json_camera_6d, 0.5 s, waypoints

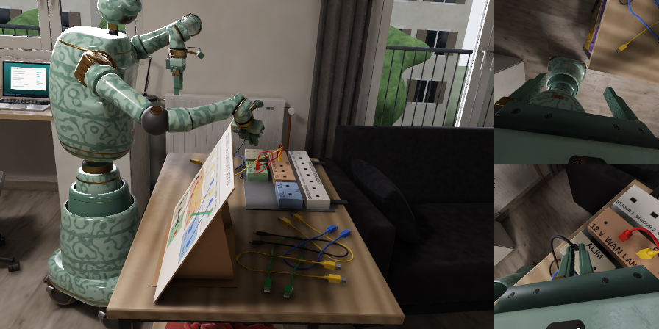R 25 -86 1627, 26 53 81, 88 22 -42, 10. L -267 -293 1668, -6 93 36, 3 36 -93, 110. Base. Camera 582, 6 -93 -36
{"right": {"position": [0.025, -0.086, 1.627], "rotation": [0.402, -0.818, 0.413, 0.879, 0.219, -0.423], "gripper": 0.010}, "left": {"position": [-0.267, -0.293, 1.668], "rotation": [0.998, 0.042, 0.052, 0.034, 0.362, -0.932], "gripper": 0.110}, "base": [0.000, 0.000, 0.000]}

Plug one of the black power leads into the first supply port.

{"right": {"position": [0.023, -0.072, 1.634], "rotation": [0.402, -0.804, 0.438, 0.883, 0.214, -0.417], "gripper": 0.000}, "left": {"position": [-0.267, -0.293, 1.668], "rotation": [0.998, 0.041, 0.052, 0.034, 0.362, -0.932], "gripper": 0.110}, "base": [0.000, 0.000, 0.000]}
